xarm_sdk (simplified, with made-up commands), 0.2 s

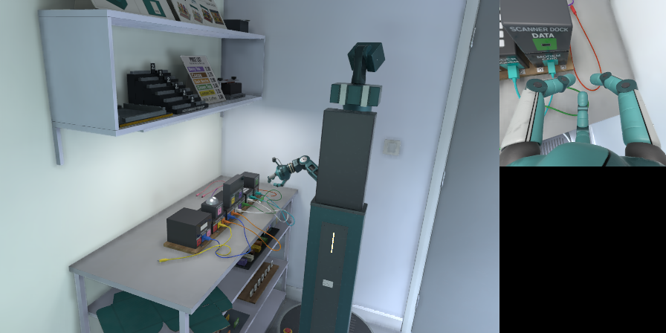R 274 448 956, 33 66 -68, 82 -55 -13, 28, tips 0 -22 152, 19 11 153, -20 11 153. Base. Camera -1652 -197 1671, 88 37 -30, 39 -92 4
arm.set_servo_cartesian([273.6, 448.4, 956.3, -168.9, -46.3, 48.0])
arm.set_gripper_position(162)
arm.move_thumb(0.0, -22.1, 152.4)
arm.move_index(19.5, 11.3, 152.8)
arm.move_middle(-19.5, 11.3, 152.9)
base.move(0.0, 0.0, 0.0)

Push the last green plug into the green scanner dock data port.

arm.set_servo_cartesian([279.5, 451.4, 953.5, -165.8, -40.2, 39.9])
arm.move_thumb(0.0, -22.9, 152.8)
arm.move_index(20.0, 11.6, 152.7)
arm.move_middle(-20.0, 11.6, 152.8)
